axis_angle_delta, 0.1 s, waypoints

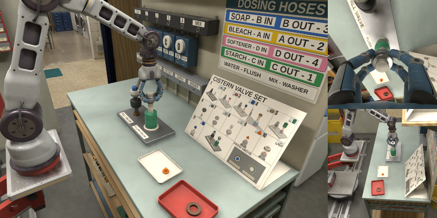R 777 -55 186, 0 0 -100, 96 -27 0, 30, tips 20 -23 145, 18 24 146, -18 23 146, -18 -24 146. Camera 350 -830 621, 47 73 -49, 84 -54 0

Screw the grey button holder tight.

position: -0.1 0.0 0.1; rotation: 0.00 0.00 -1.00 39.8; gripper: 1.5; thumb: -0.2 3.4 -1.7; index: 0.0 -4.7 -3.0; middle: 0.0 -4.8 -3.1; ring: 0.0 4.7 -2.9
